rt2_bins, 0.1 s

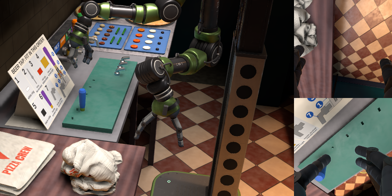R 589 23 170, -4 -5 -100, -56 -83 6, 42, tips 0 -30 145, 12 29 147, -12 29 147. L 183 517 167, 10 17 -98, -100 -1 -10, 126, tips 0 75 145, 12 -74 147, -12 -74 147. Base. Camera 107 1697 994, 9 -86 -50, -99 -14 6

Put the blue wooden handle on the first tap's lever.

0 123 145 124 130 126 137 170 128 128 128 128 128 128 128 128 128 128 128 128 128 128 128 0 128 128 128 128 128 128 128 128 128 128 128 128
